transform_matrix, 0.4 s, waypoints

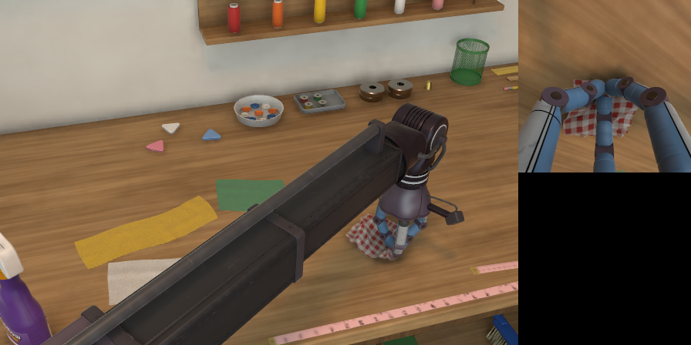R 894 -187 817, 0 0 -100, -76 66 0, 1, tips 0 -8 146, 8 4 146, -8 4 145. Camera 84 -362 1580, 69 39 -60, 49 -87 0
matrix: -0.655 -0.755 0.003 0.894 -0.755 0.655 0.000 -0.187 -0.002 -0.003 -1.000 0.817; gripper: 0.001; thumb: 0.000 -0.008 0.146; index: 0.008 0.004 0.146; middle: -0.008 0.004 0.145

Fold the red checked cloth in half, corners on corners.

matrix: -0.655 -0.755 0.000 0.895 -0.755 0.655 0.003 -0.186 -0.003 0.002 -1.000 0.863; gripper: 0.040; thumb: 0.000 0.022 0.124; index: -0.027 -0.016 0.113; middle: 0.027 -0.016 0.113
